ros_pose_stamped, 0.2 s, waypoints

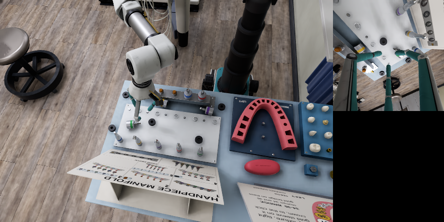R 549 -387 86, 4 -17 -98, 47 -86 17, 48, tips 0 -30 199, 27 15 200, -26 15 199. Base. Camera 905 -147 868, -42 -17 -89, -22 97 -8
pose: {position: {x: 0.5486, y: -0.3873, z: 0.0858}, orientation: {x: 0.966, y: 0.245, z: -0.002, w: 0.089}}
gripper: {position: 0.0484}
thumb: {thumb_x: 0.0000, thumb_y: -0.0301, thumb_z: 0.1992}
index: {index_x: 0.0273, index_y: 0.0150, index_z: 0.1997}
middle: {middle_x: -0.0265, middle_y: 0.0153, middle_z: 0.1993}
base: {forward: 0.0000, left: 0.0000, turn_left: 0.000}

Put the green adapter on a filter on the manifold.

pose: {position: {x: 0.5740, y: -0.4207, z: 0.0537}, orientation: {x: 0.948, y: 0.298, z: -0.003, w: 0.113}}
thumb: {thumb_x: 0.0000, thumb_y: -0.0299, thumb_z: 0.1992}
index: {index_x: 0.0275, index_y: 0.0153, index_z: 0.1999}
middle: {middle_x: -0.0262, middle_y: 0.0154, middle_z: 0.1993}
base: {forward: 0.0000, left: 0.0001, turn_left: 0.000}
